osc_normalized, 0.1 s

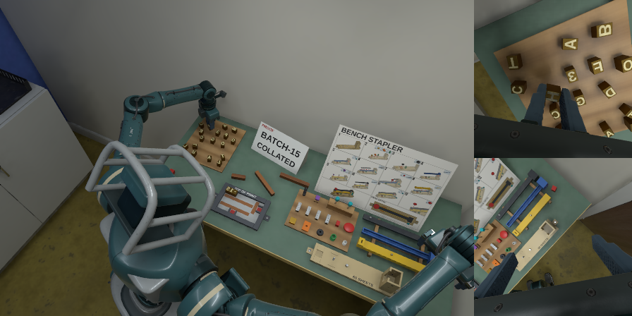R 531 -517 384, 29 -5 -96, -20 -98 0, 110. L 531 452 68, 1 -1 -100, -17 -99 0, 21. Base. Camera -37 -395 1203, 38 45 -81, 76 -65 1

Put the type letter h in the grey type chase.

[0.000, 0.000, 0.000, 0.000, 0.000, 0.000, -1.00, -0.053, -0.145, 0.011, 0.009, 0.006, -0.112, 1.00, 0.000, 0.000, 0.000]
